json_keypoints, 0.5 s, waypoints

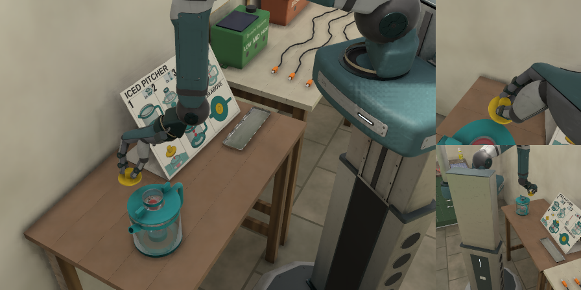R 540 -228 208, 43 20 -88, 50 -87 4, 14, tips 15 30 124, 22 58 126, 3 59 125. Base. Camera 679 581 974, -32 -68 -65, -90 43 0
{"arm": {"points": [488.3, -252.6, 313.3, 531.8, -213.5, 207.2, 548.6, -242.7, 208.7], "thumb": [14.5, 29.7, 124.3], "index": [21.8, 57.6, 126.1], "middle": [3.5, 59.2, 125.3]}, "base": [0.0, 0.0, 0.000]}

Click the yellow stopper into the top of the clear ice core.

{"arm": {"points": [455.8, -194.0, 313.3, 500.0, -157.1, 207.5, 511.2, -173.7, 208.4], "thumb": [17.0, 49.9, 117.8], "index": [20.4, 44.1, 121.0], "middle": [4.2, 53.4, 122.7]}, "base": [0.1, 0.0, 0.000]}
